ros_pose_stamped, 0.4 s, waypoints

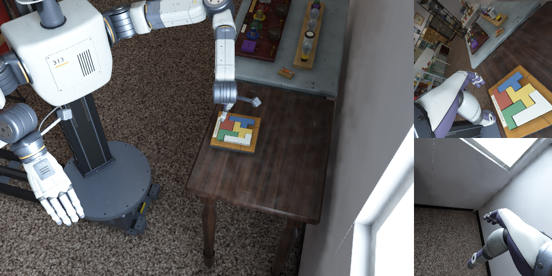R 599 -245 334, 0 0 -100, 100 0 0, 96, tips 15 -12 123, 21 106 124, 4 106 125, -13 107 122, -28 104 102. L 464 370 116, -12 -8 -99, 63 -78 -1, 78, tips 15 0 124, 24 -93 125, 6 -93 126, -10 -41 65, -22 -39 59. Camera 1203 -284 1209, -49 38 -79, 61 79 0
right_pose: {position: {x: 0.5989, y: -0.2449, z: 0.3342}, orientation: {x: -0.707, y: -0.707, z: 0.000, w: 0.000}}
right_gripper: {position: 0.0960}
right_thumb: {thumb_x: 0.0149, thumb_y: -0.0120, thumb_z: 0.1231}
right_index: {index_x: 0.0211, index_y: 0.1056, index_z: 0.1242}
right_middle: {middle_x: 0.0039, middle_y: 0.1063, middle_z: 0.1253}
right_ring: {ring_x: -0.0125, ring_y: 0.1067, ring_z: 0.1216}
right_little: {little_x: -0.0281, little_y: 0.1044, little_z: 0.1022}
left_pose: {position: {x: 0.4636, y: 0.3703, z: 0.1161}, orientation: {x: 0.941, y: 0.331, z: -0.070, w: 0.020}}
left_gripper: {position: 0.0780}
left_thumb: {thumb_x: 0.0149, thumb_y: -0.0002, thumb_z: 0.1243}
left_index: {index_x: 0.0236, index_y: -0.0931, index_z: 0.1250}
left_middle: {middle_x: 0.0063, middle_y: -0.0933, middle_z: 0.1256}
left_ring: {ring_x: -0.0098, ring_y: -0.0408, ring_z: 0.0646}
left_little: {little_x: -0.0217, little_y: -0.0391, little_z: 0.0585}

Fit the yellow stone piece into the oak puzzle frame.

right_pose: {position: {x: 0.5991, y: -0.2454, z: 0.3340}, orientation: {x: -0.707, y: -0.707, z: 0.000, w: 0.000}}
left_pose: {position: {x: 0.4353, y: 0.3594, z: 0.1301}, orientation: {x: 0.940, y: 0.331, z: -0.077, w: 0.026}}
left_thumb: {thumb_x: 0.0149, thumb_y: 0.0000, thumb_z: 0.1246}
left_index: {index_x: 0.0234, index_y: -0.0942, index_z: 0.1253}
left_middle: {middle_x: 0.0063, middle_y: -0.0938, middle_z: 0.1255}
left_ring: {ring_x: -0.0098, ring_y: -0.0398, ring_z: 0.0659}
left_little: {little_x: -0.0211, little_y: -0.0393, little_z: 0.0594}
